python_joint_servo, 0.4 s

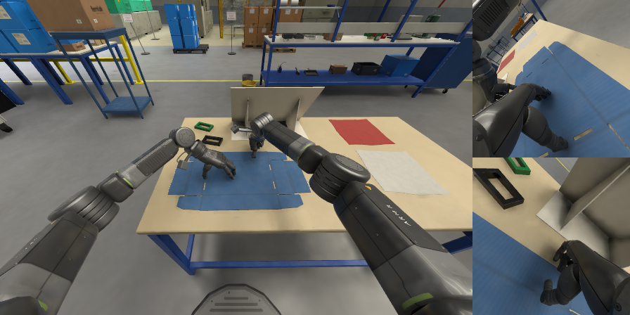R joints 80 6 -74 39 54 -64 35, 691 -79 4, -17 0 -98, 98 1 -17, 26, tips 16 19 106, 16 75 107, 6 44 74, -10 40 66, -21 39 59. L joints 65 27 -58 75 89 -74 -53, 537 74 15, 1 -3 -100, -1 100 -3, 96, tips 15 9 123, 21 -106 124, 4 -106 125, -13 -107 122, -28 -104 102. Torso joints 239. Base. Head 0 39. Camera 123 1 530, 72 0 -70, 0 -100 0
right.servo_j([1.399, 0.104, -1.293, 0.687, 0.949, -1.126, 0.613])
right.gripper.move(0.026)
right.move_thumb(0.016, 0.019, 0.106)
right.move_index(0.016, 0.075, 0.107)
right.move_middle(0.006, 0.044, 0.074)
right.move_ring(-0.010, 0.040, 0.066)
right.move_little(-0.021, 0.039, 0.059)
left.servo_j([1.137, 0.470, -1.010, 1.313, 1.559, -1.286, -0.929])
left.gripper.move(0.096)
left.move_thumb(0.015, 0.009, 0.123)
left.move_index(0.021, -0.106, 0.124)
left.move_middle(0.004, -0.106, 0.125)
left.move_ring(-0.013, -0.107, 0.122)
left.move_little(-0.028, -0.104, 0.102)
torso.move(0.239)
base.move(0.000, 0.000, 0.000)
head.move(0.000, 0.682)

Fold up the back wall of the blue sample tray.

right.servo_j([1.396, 0.102, -1.293, 0.682, 0.948, -1.121, 0.611])
right.move_thumb(0.016, 0.018, 0.107)
right.move_ring(-0.010, 0.040, 0.065)
left.servo_j([1.138, 0.461, -1.026, 1.303, 1.542, -1.289, -0.921])
left.move_thumb(0.015, 0.007, 0.123)
left.move_middle(0.002, -0.109, 0.125)
